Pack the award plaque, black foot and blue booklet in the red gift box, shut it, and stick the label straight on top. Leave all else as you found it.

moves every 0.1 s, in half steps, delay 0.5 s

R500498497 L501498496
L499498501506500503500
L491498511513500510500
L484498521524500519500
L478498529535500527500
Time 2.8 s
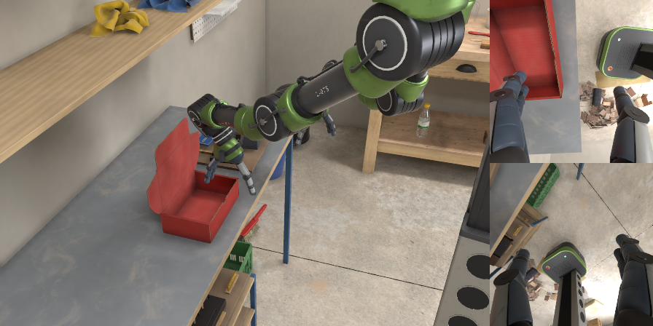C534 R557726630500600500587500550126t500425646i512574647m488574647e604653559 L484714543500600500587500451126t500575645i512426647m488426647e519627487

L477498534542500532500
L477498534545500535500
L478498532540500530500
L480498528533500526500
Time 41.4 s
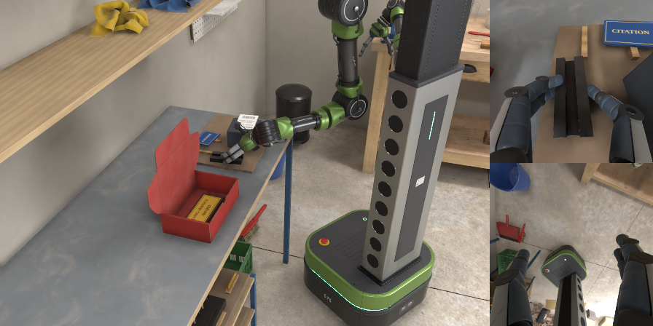C534 R654726826500600504600500508126t500425646i512574647m488574647e667701744 L478750636424564513529516594038t500530644i512480644m488471647e590706653

L500486497
L499470496
L500454492500496500500t500491498i500502500m500515496
L501438469501482501500
L502430442501468501500
L501432415500454500500
L500442400500446500500
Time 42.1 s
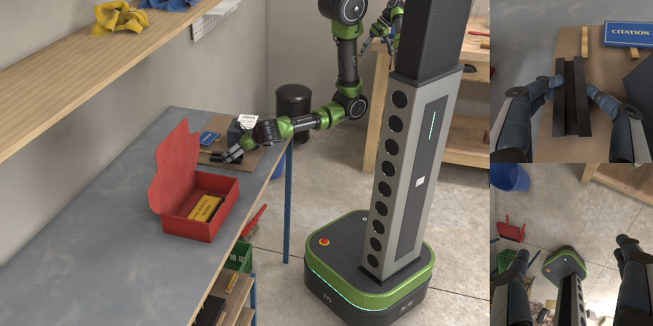C534 R654726826500600504600500509126t500425646i512574647m488574647e667701744 L478748636425564513530516594037t500529644i512480644m488470647e590706653

L499450392500442500500
L500456394500442500500
L498460397500442500500
L495464399500440500500
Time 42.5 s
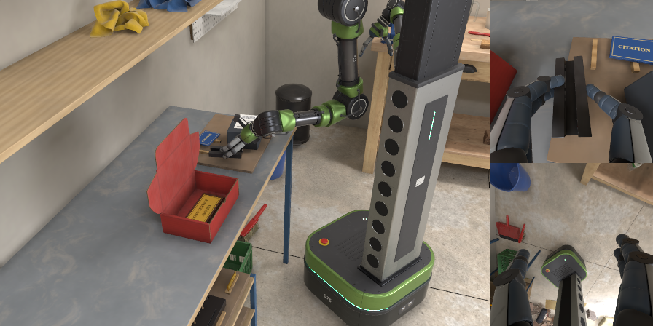C534 R654726826500600504600500509126t500425646i512574647m488574647e667701744 L478739630423564505519515597036t500529644i512482644m488470647e591706654

L489470399499440501500
L485474398499440501500
L476482398499440501500
L471488398499440501500
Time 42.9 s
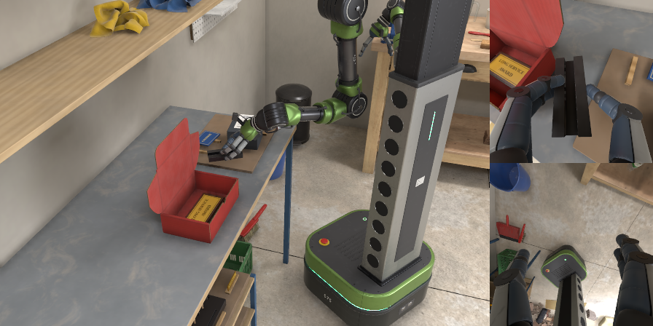C534 R654726826500600504600500508126t500425646i512574647m488574647e667701744 L477730611427565477483515597036t500529644i512482644m488470647e590706655

L464498396499440501500
L457506395500442500500
L445516394500442500500
L440522397500444500500
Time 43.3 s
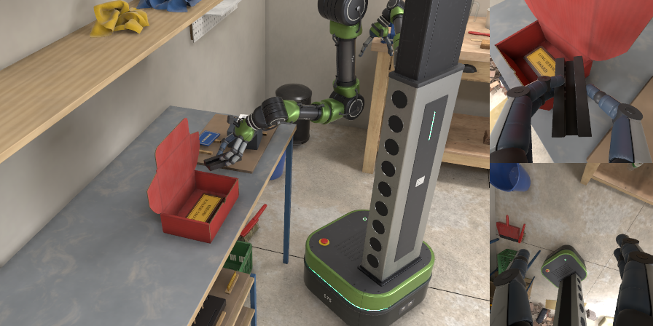C534 R654726826500600504600500508126t500425646i512574647m488574647e667701745 L476726595437565456455515588036t500529644i512482644m488470647e587707654

L442526408499452501500
L450524428499462501500
L468516453
hold
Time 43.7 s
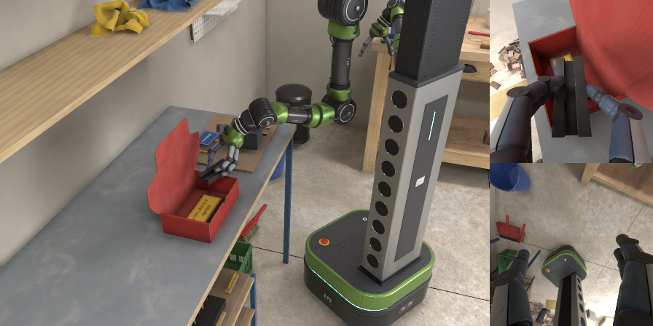C534 R654726826500600504600500508126t500425646i512574647m488574647e667701745 L469726575458565436425515564036t500529644i512482644m488470647e576708645

hold
Lt500496500i500497501m500513497
Lt500499500i500495501m500510497
L500500500
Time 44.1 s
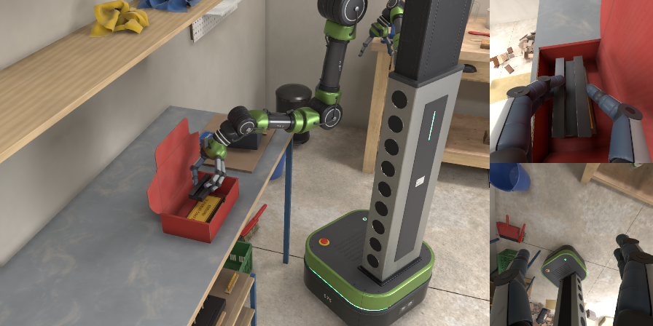C534 R654726826500600504600499508126t500425646i512574647m488574647e667701745 L462730563474564428412515546036t500529644i512482644m488470647e566707639

Lt500497500m500508498
Lt500494499i500499500m500508498
Lt500492499i500501500m500508498
L503500500t500491499i500503500m500509498
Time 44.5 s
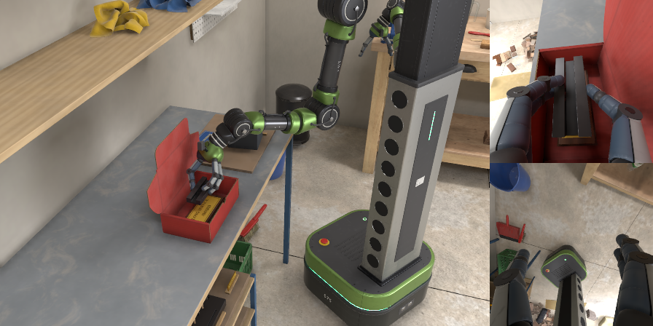C534 R654726826500600504600500508126t500425646i512574647m488574647e667701745 L460730561475564427411515544037t500530645i512481645m488471647e563707637

L503500500500498500500t500490498m500511497
Lt500489498i500504499m500513497
hold
Lt500494499i500499500m500511498
Lt500498499i500496501m500508498
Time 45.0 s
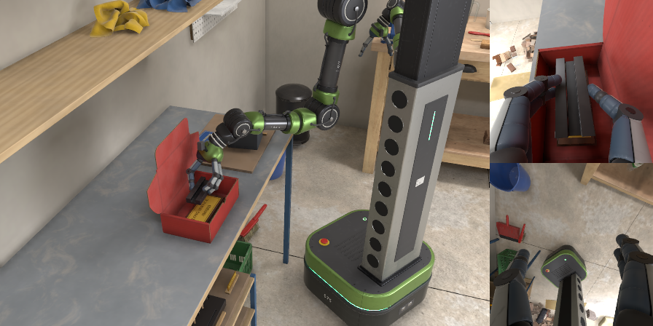C534 R654726826500600504600499508126t500425646i512574647m488574647e667701744 L460730561475564427411515544040t500531645i512478645m488472646e563707637

L501512499
L501532499
L501556499t500494499i500499500m500508498
L501568499t500492499i500501500m500509498
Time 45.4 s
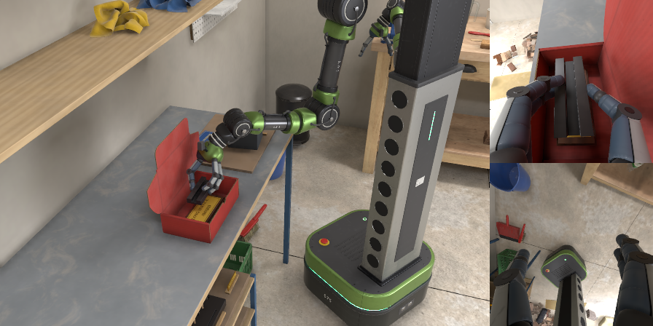C534 R654726826500600504600499508126t500425646i512574647m488574647e667701744 L460730561476564427411515543037t500530645i512481645m488471646e563707637

L503570500t500491499i500502500m500510498
L503562500t500490498i500503499m500511497
L503548500t500489498i500504499m500513497
L501538499
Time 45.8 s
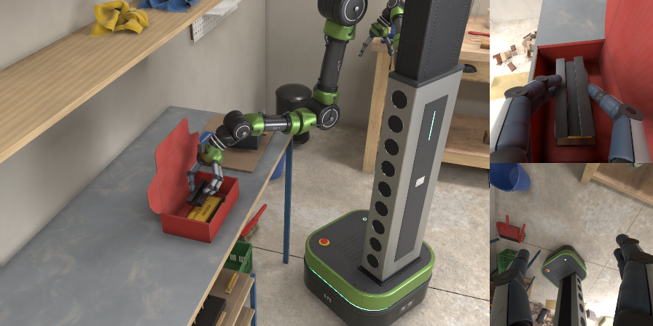C534 R654726826500600504600500508126t500425646i512574647m488574647e667701744 L460733561476564427411515543040t500532645i512478646m488472646e563707637

L501526499t500488497i500504499m500515496
Lt500493498i500499500m500513497
Lt500494499m500512498
Lt500493499i500499500m500513497
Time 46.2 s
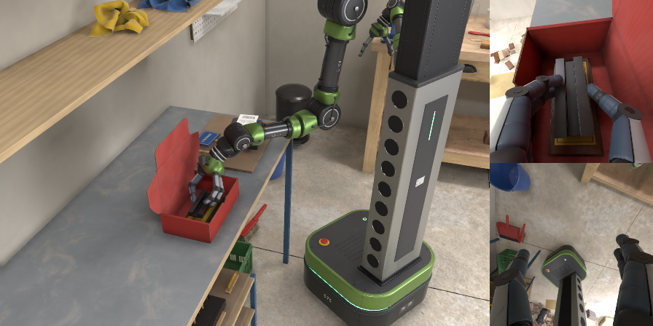C534 R654726826500600504600499508126t500425646i512574647m488574647e667701744 L460744561476564427411515543038t500530645i512480645m488471646e564707638

Lt500491499i500500501m500514497
Lt500490498i500502500m500515496
Lt500492498m500512497
Lt500497499i500501499m500504499
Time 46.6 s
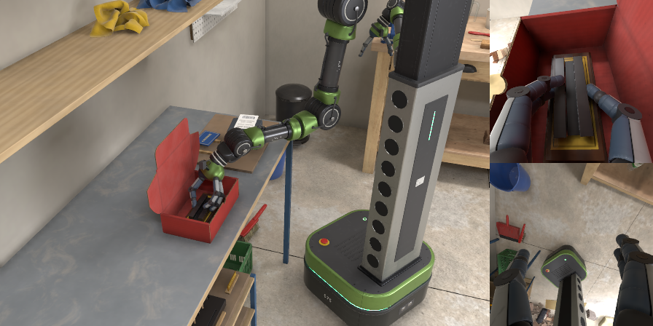C534 R654726826500600504600500508126t500425646i512574647m488574647e667701744 L460748561476564427411515543037t500530645i512482644m488471646e564707638

Lt500501500i500499500m500499500
Lt500502500i500497500m500498500
Lt500504500i500496500m500497500
Lt500506500i500495500m500496500
Lt500515501i500479502m500488500
Lt500527500i500473502m500481500
Lt500533499i500473502m500482500
Lt500524498i500483500
Lt500504500
Lt500494501
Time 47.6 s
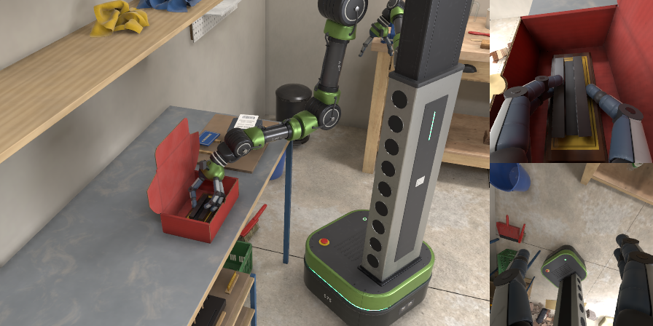C534 R654726826500600504600500509126t500425646i512574647m488574647e667701744 L460748561476564427411515543043t500531645i512477644m488466647e564707638

L501492499i500498500
L501464499
L501434501t500498500
L510412513493502504500
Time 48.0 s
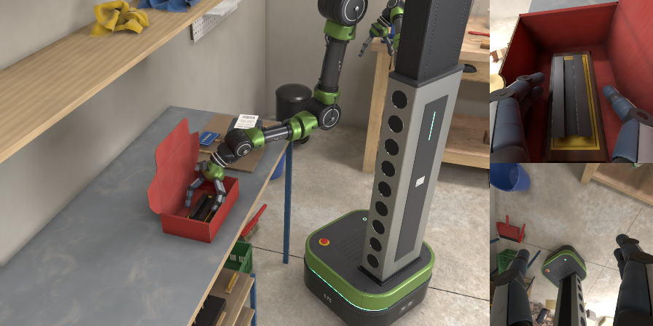C534 R654726826500600504600499508126t500425646i512574647m488574647e667701745 L460749561476564427411515543095t500561645i512450647m488448647e564707638

L521406530487506507500
L540426567486510505500
L555450600489512503500
L560474628493514498500
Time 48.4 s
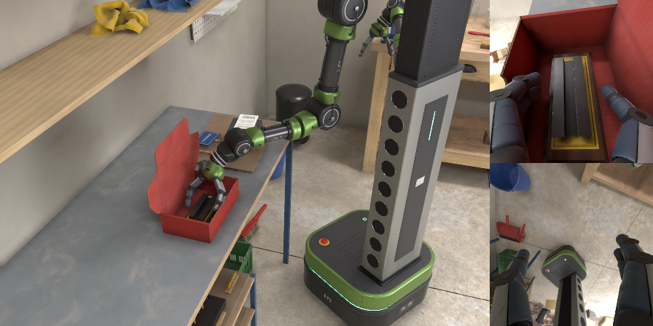C534 R654726826500600504600500508126t500425646i512574647m488574647e667701744 L460746561476564427411515543092t500555646i512447647m488447647e564707638

L556486641496516496500
L538494649499516496500
L520498650500514494500
L500500653503512497500
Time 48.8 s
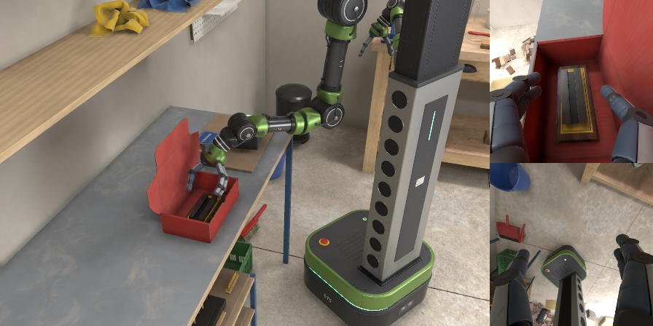C534 R654726826500600505600499508126t500425646i512574647m488574647e667701744 L463733566472560425412515545091t500555645i512447647m488447647e569708641

L487502654506508497500
L475504652507506499500
L466504652509506497500
L459506653509506497500
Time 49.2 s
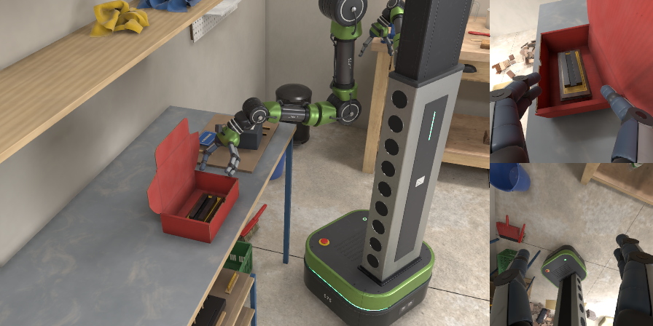C534 R654726826500600504600499508126t500425646i512574647m488574647e667701744 L471729589466558425416518552091t500555645i512447647m488447647e586707648

L458508652507506496500
L458512652
L461514652504504499500
L466520652504504501500
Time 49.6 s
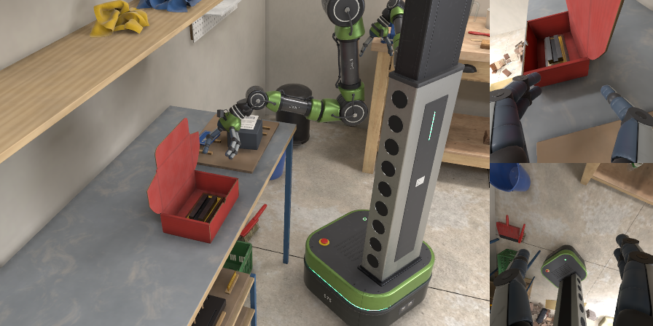C534 R654726826500600504600500509126t500425646i512574647m488574647e667701744 L470729615463559428420519556091t500555645i512447647m488447647e590707644

L475524649507504504500
L485528631508502506500
L492526607510502507500
L497518566
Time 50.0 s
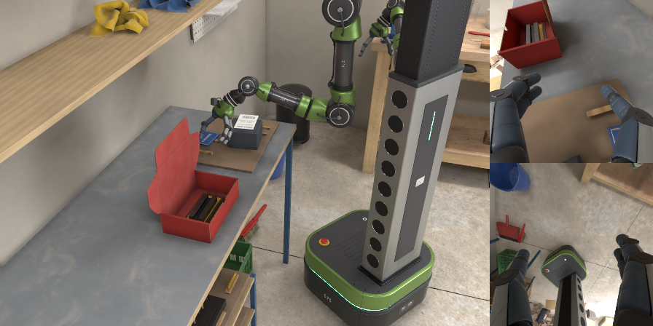C534 R654726826500600504600499509126t500425646i512574647m488574647e667701744 L463731640462562431422518559091t500555645i512447647m488447647e579708643

hold
L501502510
L501500501501500501500
hold
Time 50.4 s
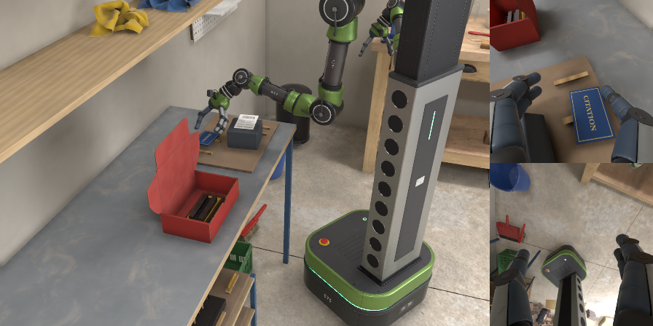C534 R654726826500600504600499508126t500425646i512574647m488574647e667701744 L458735665460563433422515561091t500555645i512447647m488447647e568708648

hold
hold
L493520490509500494500
L486542483514500489500
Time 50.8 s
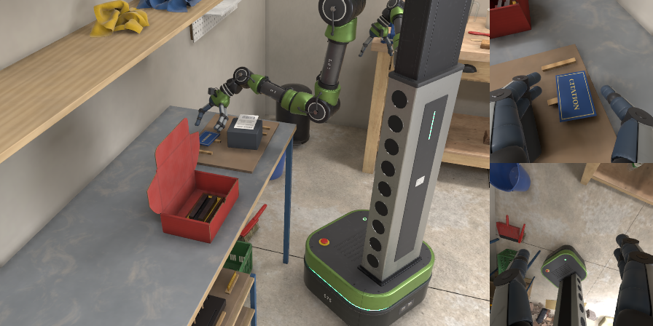C534 R654726826500600504600500508126t500425646i512574647m488574647e667701744 L458737674459564435422512562091t500555645i512447647m488447647e566707650

L486552480516500490500
L489548486511500492500
L494542491507500496500
L499536496
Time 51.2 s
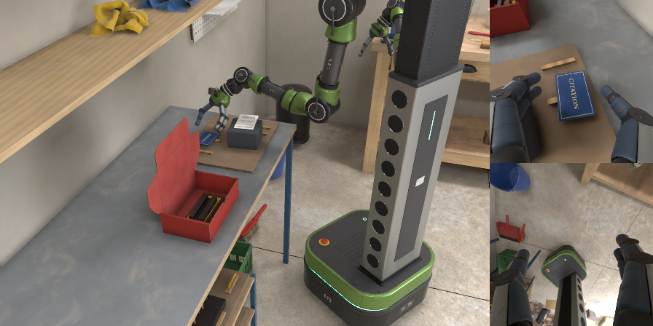C534 R654726826500600504600500508126t500425646i512574647m488574647e667701744 L458737674458564436422511562091t500555645i512447647m488447647e566707650

L501524499
hold
L501504499
hold
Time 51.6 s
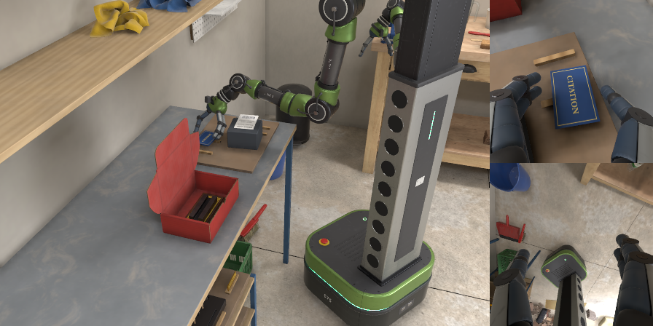C534 R654726826500600504600500508126t500425646i512574647m488574647e667701744 L456745671462571441423511562091t500555645i512447647m488447647e565707650

hold
hold
hold
hold
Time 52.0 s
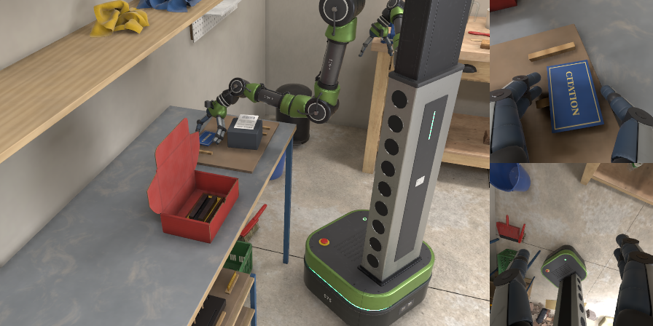C534 R654726826500600504600500508126t500425646i512574647m488574647e667701744 L456749671463572441423511562091t500555645i512447647m488447647e565707650

L500498497
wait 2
L500498497t500491500i500508500m500508500
L500496497t500488500i500512500m500512500
Lt500488500i500512500m500512500
Lt500499500i500506500m500506500
Lt500497500i500499500m500499500
Lt500495500i500499500m500499500
Lt500494500
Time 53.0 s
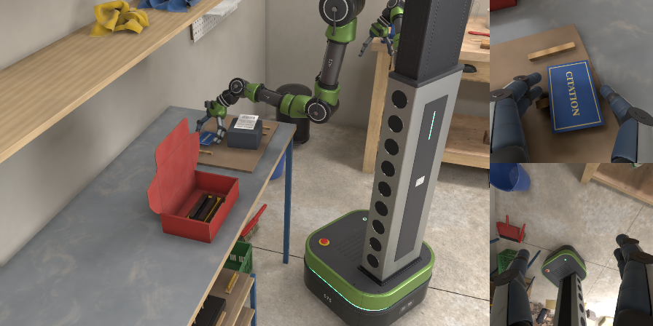C534 R654726826500600504600500508126t500425646i512574647m488574647e667701744 L456749671463572441423511563081t500550645i512452647m488452647e565707650

Lt500492500i500504500m500503500
Lt500493500i500505500m500504500
Lt500495500i500505500m500505500
L500496500t500499500i500501500m500502500
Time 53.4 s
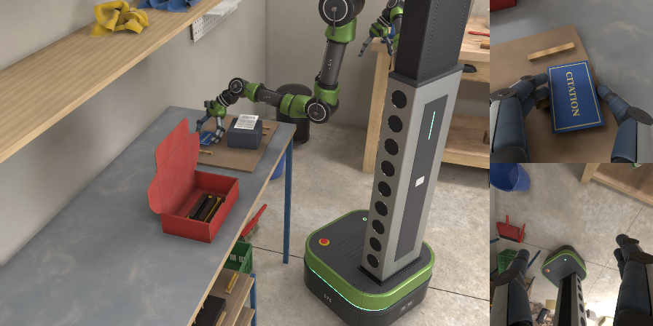C534 R654726826500600504600500508126t500425646i512574647m488574647e667701744 L456749671463572441423511563074t500549645i512457647m488457647e565707650

L501488499t500496500i500502500m500505500
L501474499t500495500
L500458497t500494499i500503499m500506499
L505440482500502500500t500494499m500507499
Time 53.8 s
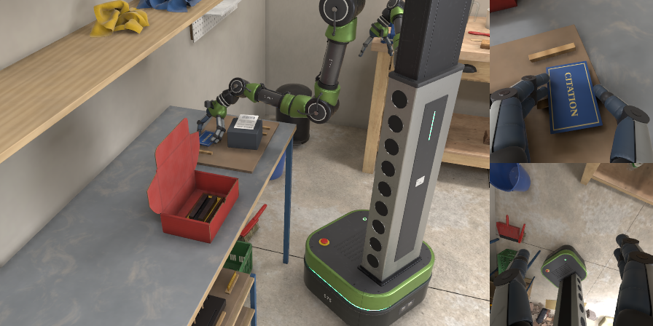C534 R654726826500600504600500508126t500425646i512574647m488574647e667701744 L456749671463572441423511563066t500542646i512460647m488457647e565707650

L511420454501504499500m500508499
L523420420501506499500i500501500
L532430389
L538448369
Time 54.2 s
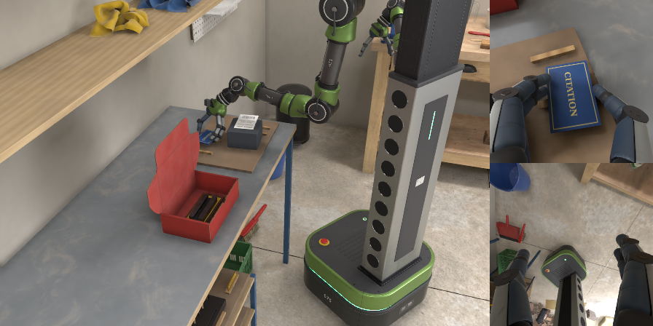C534 R654726826500600504600500508126t500425646i512574647m488574647e667701744 L456746671463572441423511563064t500540646i512463647m488457647e565707650

L541462361
L542476356499496501500
L544486355499494501500
L542492354
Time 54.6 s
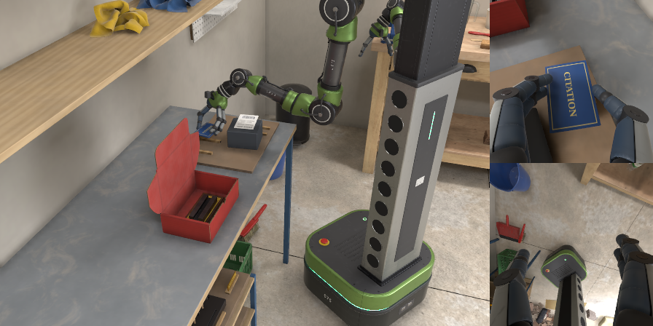C534 R654726826500600504600500509126t500425646i512574647m488574647e667701744 L458735663461573443424511565062t500540645i512464646m488457647e568708647

L538498352499494499500
L532500352
L525504351499494501500
L514506347499492501500
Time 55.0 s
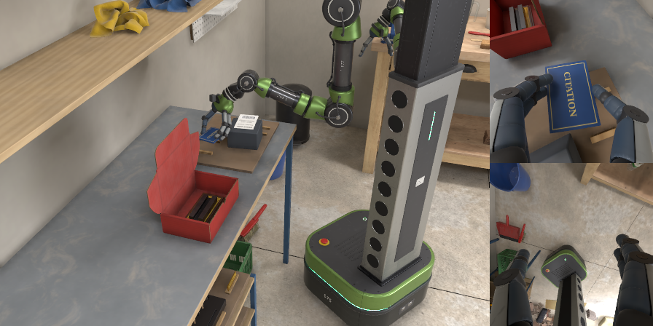C534 R654726826500600504600500508126t500425646i512574647m488574647e667701744 L464729640461573443424510565062t500540645i512465646m488457647e580708643

L503510347499492501500
L487510348497492500500
L474510350497492500500
L462508354500492500500
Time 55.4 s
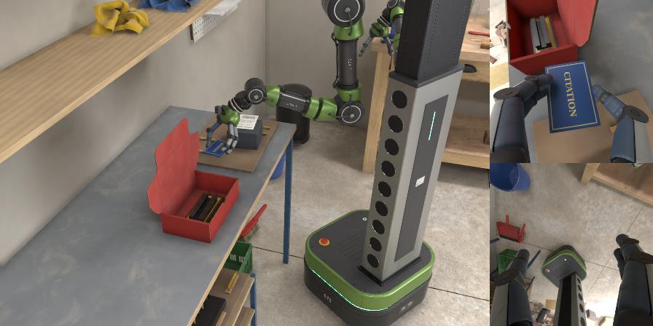C534 R654726826500600504600500508126t500425646i512574647m488574647e667701744 L471728616463573442423511563062t500540645i512465646m488457647e588707645

L453508356500492500500
L449508369500492500500
L454506389500492500500
L465504420
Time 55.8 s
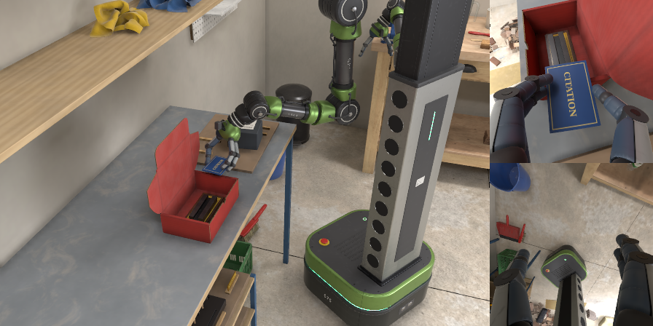C534 R654726826500600504600500508126t500425646i512574647m488574647e667701744 L470730588465572440420511559062t500540645i512465646m488457647e579708646

L481500454499496501500
hold
L500498494
hold
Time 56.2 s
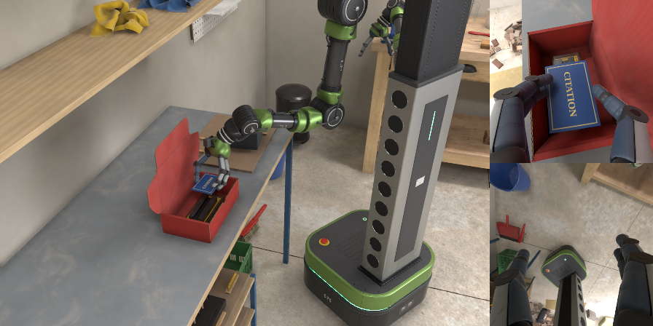C534 R654726826500600504600500508126t500425646i512574647m488574647e667701744 L463732568468572439418511556062t500540645i512465646m488457647e567708640

L501500499
L501504499
L501526499
L501548499
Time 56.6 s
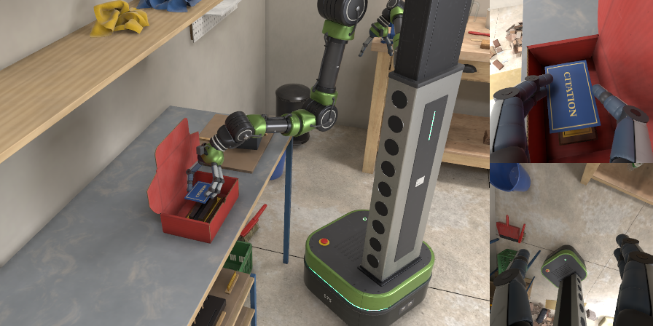C534 R654726826500600504600499508126t500425646i512574647m488574647e667701745 L459732560469572438416511554062t500540645i512465646m488457647e560706634

L501562499
L501560499
L501550499
L503538500
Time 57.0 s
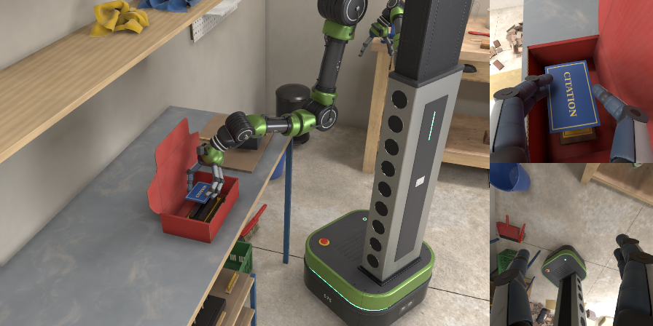C534 R654726826500600504600499509126t500425646i512574647m488574647e667701745 L459732560469572438416511554062t500540645i512465646m488457647e561706634

L503522500
L503512500
hold
hold
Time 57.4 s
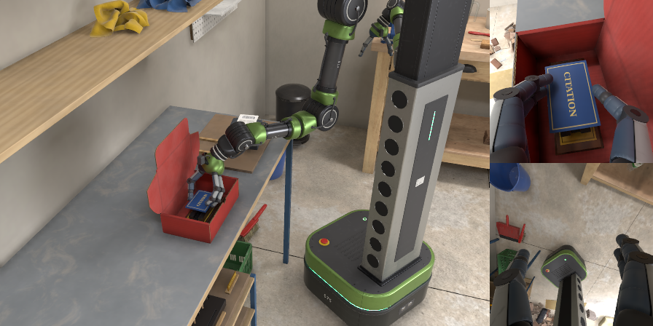C534 R654726826500600504600499508126t500425646i512574647m488574647e667701745 L459743560469572438416511554062t500540645i512465646m488457647e561707635

hold
hold
R500478528 Lt500497500m500506500
R496458559 L500494500t500499500m500502500
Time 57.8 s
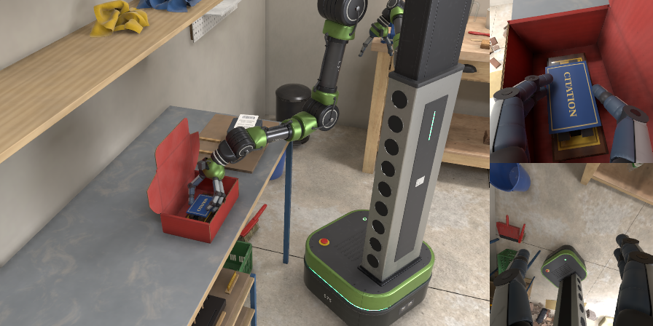C534 R654726826500600504600500508126t500425646i512574647m488574647e667701744 L459746560469572438416511554062t500540645i512465646m488457646e562707635

R494444581 L500476500499500504500t500501500i500499500m500499500
R494444581 L500450500494500508500t500502500i500498500m500498500
R496460557 L501424499t500503500i500496500m500497500
R500476528 L503408497t500504500i500495500m500496500
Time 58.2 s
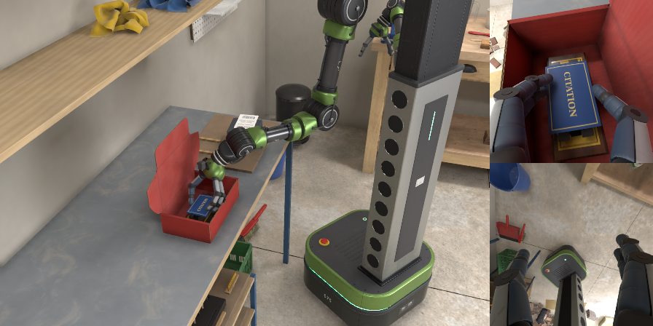C534 R654726826500600504600500508126t500425646i512574647m488574647e667701744 L460746560469572438416511554062t500540645i512465646m488457646e562707635

L501410496503500497500t500507500i500489500m500494500
L501422496506500492500m500497500
L500450497m500499500
Li500497500m500501500
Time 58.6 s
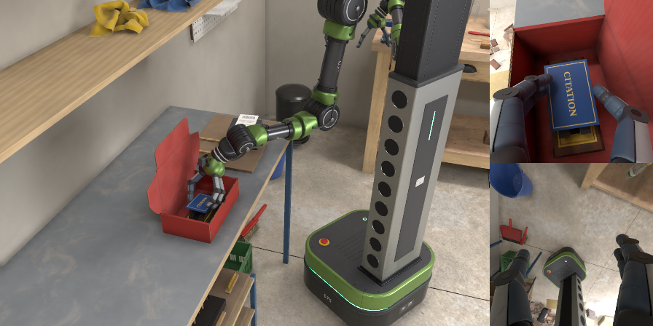C534 R653717840500600504600499509126t500425646i512574647m488574647e667694759 L459739560467569436416509554066t500542645i512463646m488455647e563707636

L500490500
hold
Lm500501500
hold
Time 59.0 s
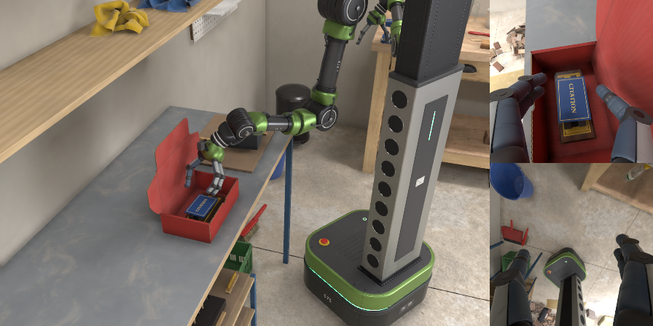C534 R653716841500600504600500509126t500425646i512574647m488574647e667693760 L460727560468571437416510554078t500548645i512454646m488451647e561706634

B499502502
B497507506
B495514513
B492522520
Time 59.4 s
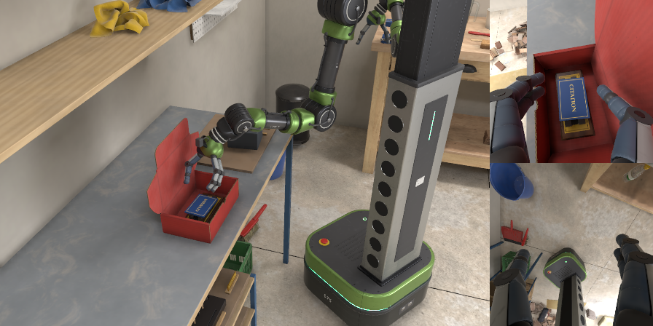C534 R653716841500600504600500508126t500425646i512574647m488574647e667693760 L459725560469572438416511554079t500548645i512453646m488451647e559706633

B488529527
B485535532
B483541538
B480547544
B477551548
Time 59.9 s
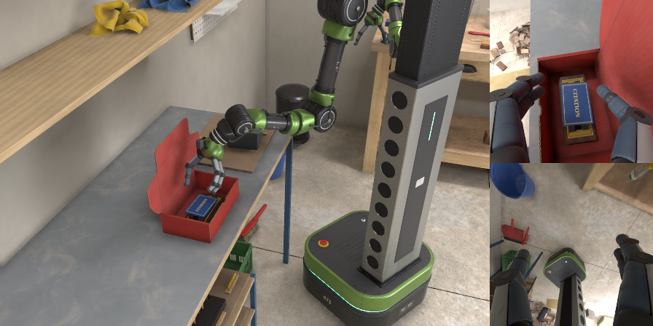C534 R648717839500600504599500510126t500425646i512574647m488574647e663693758 L460724555470571437415511552079t500548645i512453646m488452647e558706629

B476555552
B475558556
L501502496 B473561558
B472563559
